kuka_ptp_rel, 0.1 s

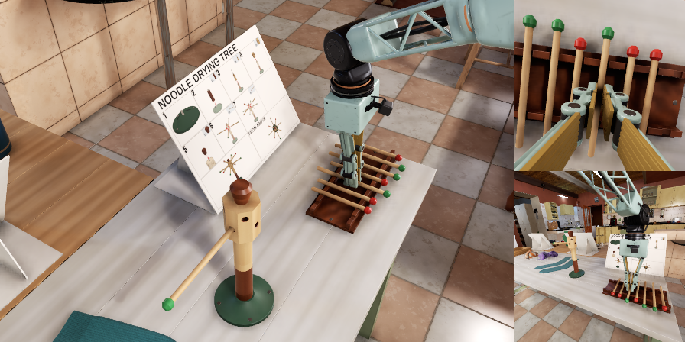R joints 27 68 56 -4 64 -25, 904 -468 43, -14 0 -99, 0 100 0, 8. Torso joints 143. Camera 653 400 856, 38 -63 -67, -86 -51 0

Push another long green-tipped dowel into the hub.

PTP_REL {A1 -0.12, A2 -0.36, A3 0.12, A4 -0.04, A5 0.20, A6 -0.34}
GRIP(0.3)
